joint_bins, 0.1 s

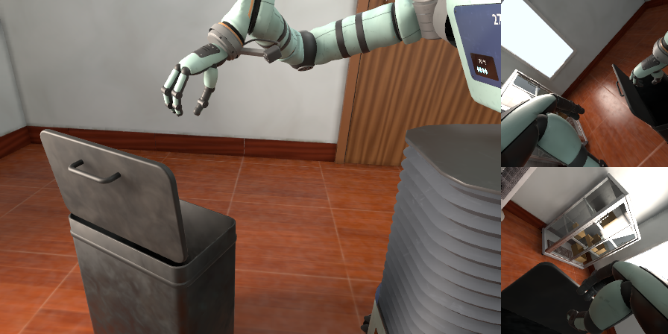R joints 86 44 -46 107 67 -82 49, 651 -11 710, 24 1 -97, 69 70 18, 25, tips 13 22 104, 18 59 105, 3 60 105. L joints 124 79 -53 128 128 -123 120, 527 160 905, 0 0 -100, -100 0 0, 81, tips 13 10 103, 18 -89 104, 3 -90 105. Torso joints 20. Camera 501 551 859, 7 -91 -41, -100 -9 3

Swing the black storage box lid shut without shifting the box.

132 119 126 112 127 143 104 95 128 128 128 128 128 128 128 128 128 128 128 128 128 128 128 128 255 128 128 128 128 128 128 128 128 128 128
